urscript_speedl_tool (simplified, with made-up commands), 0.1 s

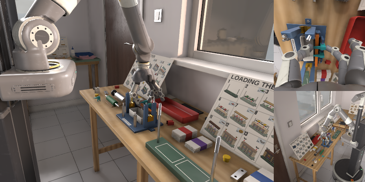R 41 375 952, 4 100 2, 87 -4 50, 38, tips 0 -32 176, 30 100 174, 0 29 178, -30 100 173. Base. Camera 463, 0 32 95, 100 -2 0

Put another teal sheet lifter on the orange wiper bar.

speedl(in_tool([0.000, 0.000, 0.000, 0.00, 0.00, 0.00]), a=5)
rq_move(187)
set_thumb([0.000, -0.011, 0.000])
set_index([0.000, 0.000, 0.000])
set_middle([0.000, 0.031, 0.000])
set_ring([0.000, 0.000, 0.000])
set_base([0.000, 0.000, 0.00])
